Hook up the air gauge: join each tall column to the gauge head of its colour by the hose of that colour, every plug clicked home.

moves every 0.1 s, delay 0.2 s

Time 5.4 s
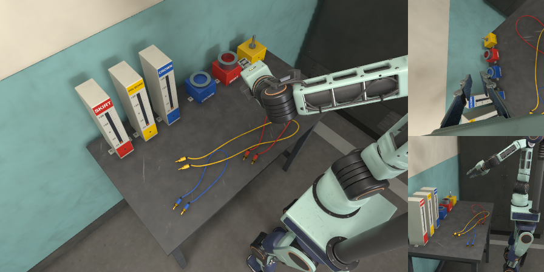C558 R534652405492550586546579459026e620583332

R524530520494517518500
R520530520494516518500
R516530520494516518500
R512530521494516519500
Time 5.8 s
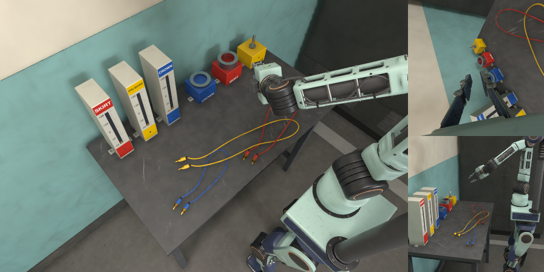C558 R544665414499556583511582444026e617582330

R509531523494516520500
R504531523494515520500
R499530523493514519500
R494531523493514520500
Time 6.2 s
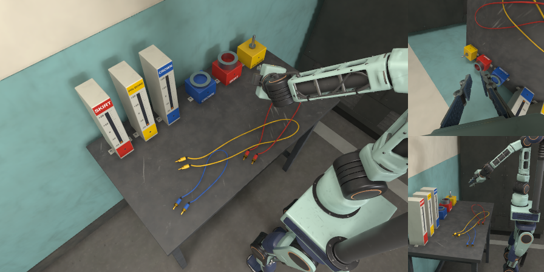C558 R549679424501563578474575439026e605581330

R490531522493514520500
R486532516493514520500e450507503
R483534510491514520500e451510504
R480535501490513520500e459511506
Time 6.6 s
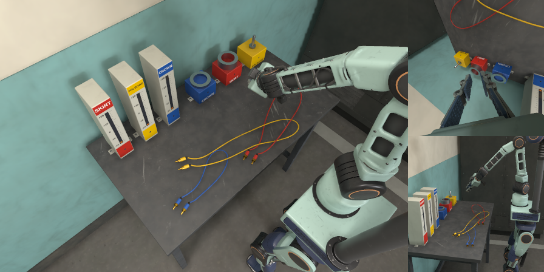C558 R545693433497570571440556442026e584583331

R481535493489512519500e468510508
R481535486488512517500e477509510
R481534481487513517500
R481532476486513516500
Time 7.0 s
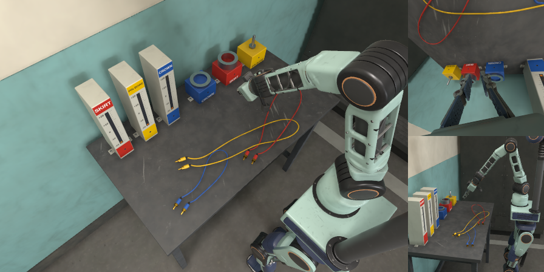C558 R537708431489579560417527450026e569588335

R482531473485513515500
R483529471485513514500
R482528468484513514500
R482526465483514513500
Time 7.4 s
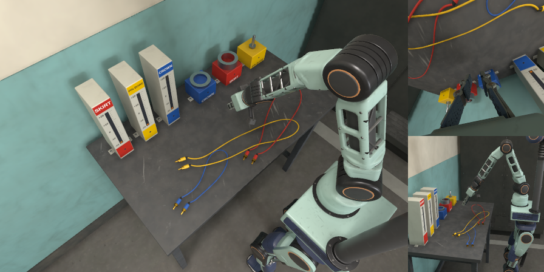C558 R529722421481587546406497467026e568590343

R483523466483514512500
R482521465483515512500
R482519466483515511500
R482517466482515510500
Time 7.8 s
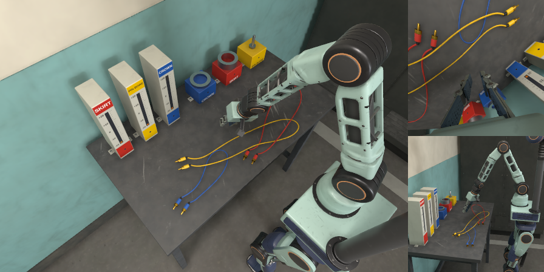C558 R521732406473592529404474492026e571591353

R482514468482515510500
R482513471481516509500
R482513474481516508500
R482512480481516508500
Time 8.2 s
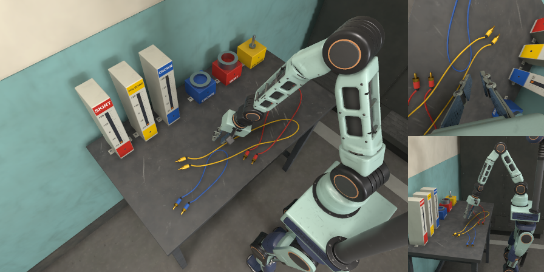C558 R513739392464592513411462524026e575596366

R482511484480515508500
R483511489480515507500
R483511494480516507500
R484512498480516507500
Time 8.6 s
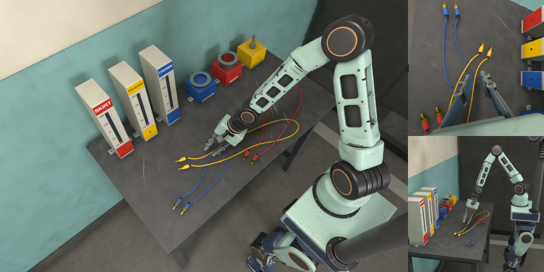C558 R505743385455589496425464555026e582605383

R485512503480516507500
R486512507479515507500
R487512510479514508500e540560540
R488510512481513508500e542563533
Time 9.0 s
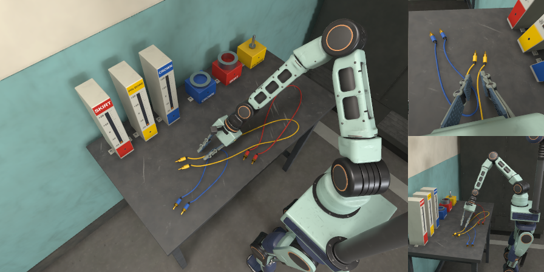C558 R498748385444581483444479580026e593624401

R490509512483512508500e539560524
R492506511486510507500e531550515
R494504508490507506500e521535508
R497503504495504503500e512521504
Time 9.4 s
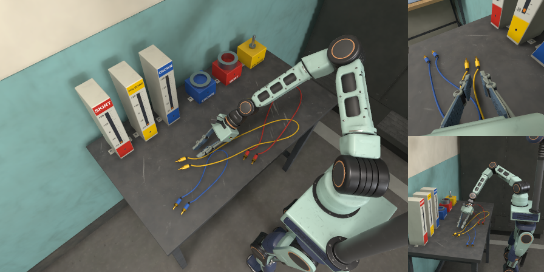C558 R493752391431568474462496592026e609648411

R498501502498502502500e505509501
hold
hold
hold
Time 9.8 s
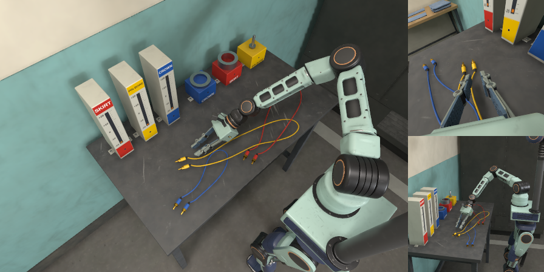C558 R492752392428564474466500594026e612654412

hold
R497501499
R493501497500499500500
R486502493499498499500
R479502490499498499500
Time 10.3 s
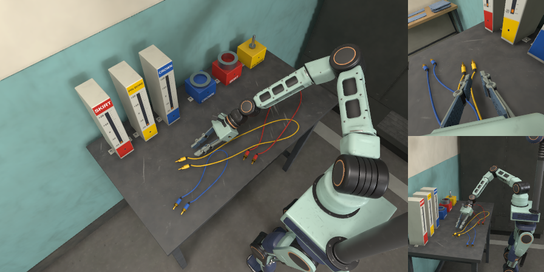C558 R491753392428564474465499594026e611654412

R476504489500498500500
R477506490500498500500
R482509493
R488512495500499500500
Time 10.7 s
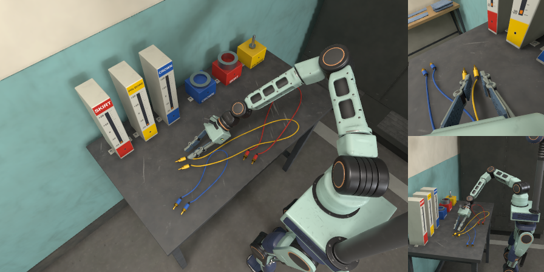C558 R482754388429564471462501593026e600656413

R494511498
R498509499
R500505500
R500503500
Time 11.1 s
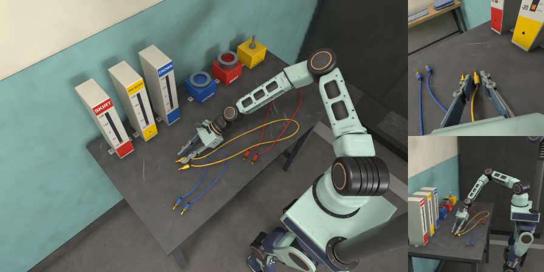C558 R477759386430564470461501592026e596660414

hold
hold
R500502500500500500490
R500501500500500500490
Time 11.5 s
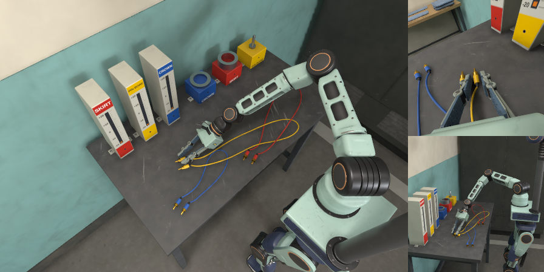C558 R477759386429564470461501592026e596660414

R500500499500500499490
R500500499500500499480
hold
R501499500
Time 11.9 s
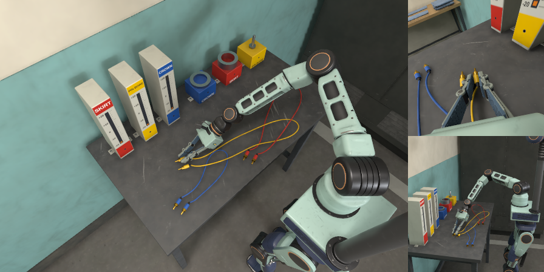C558 R477759386430564470461501592015e595660414

R501496501
R501490502501501500500
R506480507501503500500
R513472513500506500500
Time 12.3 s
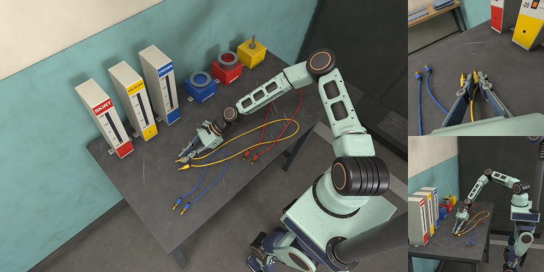C558 R478757386430564470462501592013e596657413

R523472523499508501500
R530478531500509501500
R536484537500511500500
R539489540500512500500e546492492
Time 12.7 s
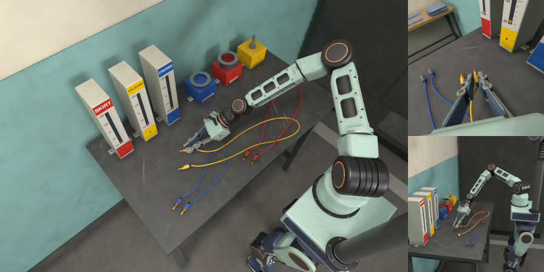C558 R487746395426564479473500596013e608647411

R541493542500512500500
R542495544499512500500
R542497544499512500500
R542497545500513500500
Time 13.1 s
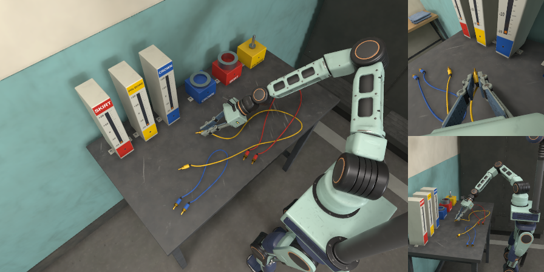C558 R505742413424564492491501600013e628644406

R542497544501513500500
R543498545501513500500
R542499544500513500500
R542500545500513500500
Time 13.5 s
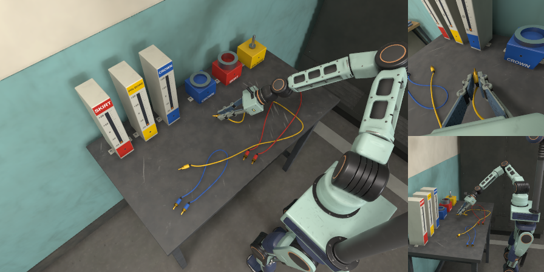C558 R524741432423564508510500600013e643644400

R543501544500513500500
R542502543500513500500e520506489
R542502544500513499500e517506490
R543503545500513499500e514506492
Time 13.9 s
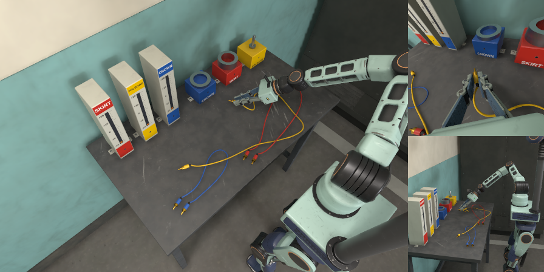C558 R543741451426564522529501596013e653646394

R543504545501513500500e511507494
R542505544501513500500
R543506544500513500500
R542506544500513500500
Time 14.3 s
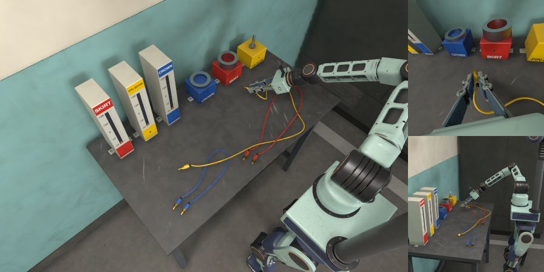C558 R562743471432564536547500588013e658649391

R540505543501513500500
R538505543501513499500
R532506541500512500500
R525505541500512500500
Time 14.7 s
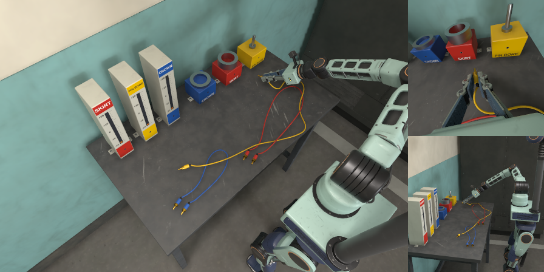C558 R580746489439564548562501578013e659653392

R515504536501510499500
R507503530501509499500
R500503522500507500500
R496501515500504500500
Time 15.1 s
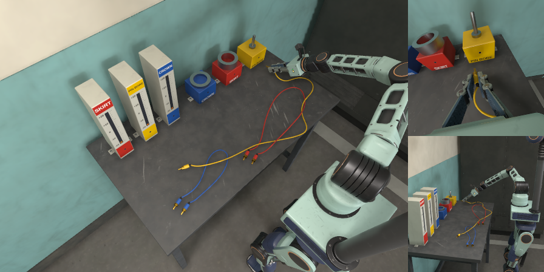C558 R588748505447564556573500568013e653656397

R495500508501502500500
hold
hold
R500500500
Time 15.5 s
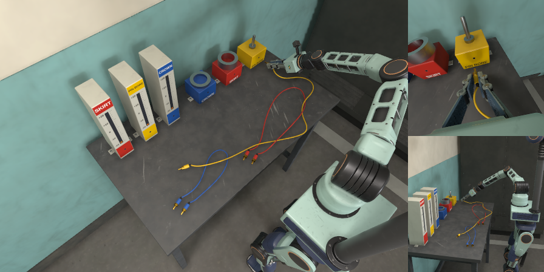C558 R586748509450563559576500565013e650657399

hold
hold
R497501505498501499500e493500504
R494501510497501498500e484498509
R491501514e479499512
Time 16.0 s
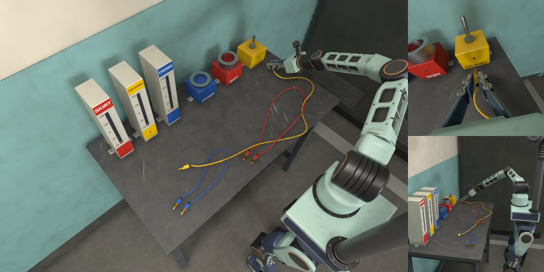C558 R586749510450564558576500565013e649657400

R489500515498500498500e477500512
R490500514e480502510
R491501512499501499500
R493501509
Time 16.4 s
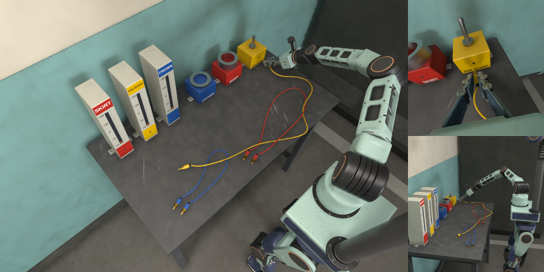C558 R582749516452567556576501565013e640657405

R493500508
R491499509501500501500
R488499510502500501500
R486499512502500501500
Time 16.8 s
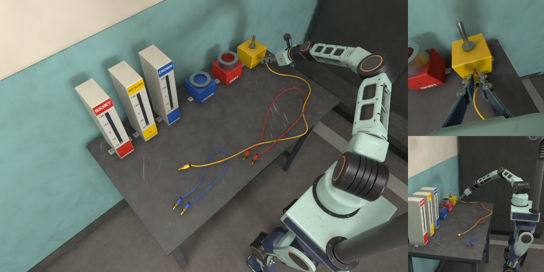C558 R579749520452568556576501564013e635659407

R485498512502500501500
R484498513
R484498514503500502500
R486498511
